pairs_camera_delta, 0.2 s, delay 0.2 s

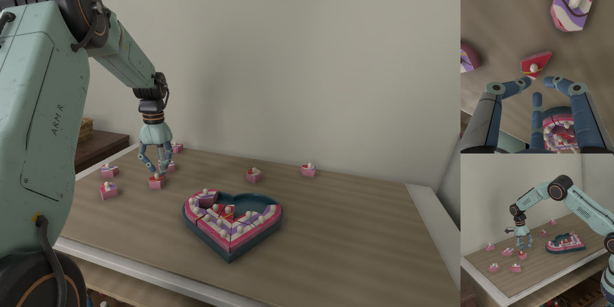R -220 44 815, 0 92 40, 100 1 0, 25, tips 0 -20 147, 18 10 146, -17 10 147. Base. Camera 452, 2 -92 -40

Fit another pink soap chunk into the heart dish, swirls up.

position x=-18 y=+0 z=+19 rotation rx=+0.3 ry=-3.3 rz=-1.1 grip=-1 thumb thumb_x=+0 thumb_y=+0 thumb_z=+0 index index_x=-1 index_y=+0 index_z=+0 middle middle_x=+0 middle_y=+0 middle_z=+0 | base forward=+0 left=+0 turn_left=+0.0
